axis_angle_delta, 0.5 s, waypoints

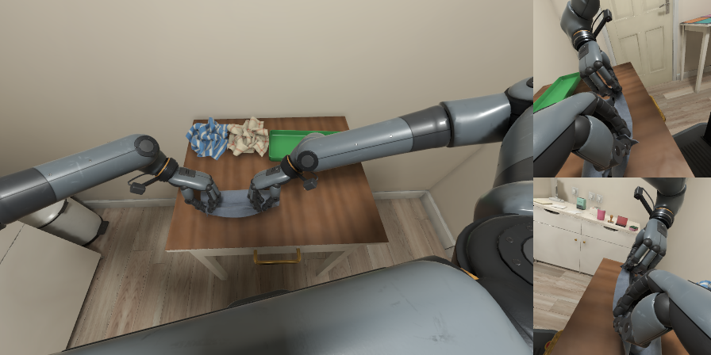R 386 -66 878, -33 17 -93, 36 93 5, 0, tips 17 43 121, 24 57 123, 6 56 123, -13 54 121. L 418 94 878, -37 -4 -93, 1 100 -5, 0, tips 18 -43 120, 25 -58 123, 6 -58 123, -13 -57 121. Base. Head -13 56. Camera 119 -15 1439, 54 -12 -83, -22 -98 0

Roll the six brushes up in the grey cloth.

right position: 2.8 -0.5 0.7; rotation: 0.37 0.80 -0.47 12.9; gripper: 0.0; thumb: 0.1 0.7 -0.3; index: 0.0 -0.6 -0.2; middle: 0.0 -0.2 -0.1; ring: 0.0 0.1 0.0
left position: 2.8 -0.5 0.5; rotation: -0.04 0.87 0.50 12.7; thumb: 0.1 -0.5 -0.2; index: 0.0 0.3 -0.1; middle: 0.0 0.0 0.0; ring: 0.0 0.0 0.0
base: 0.0 0.0 0.0
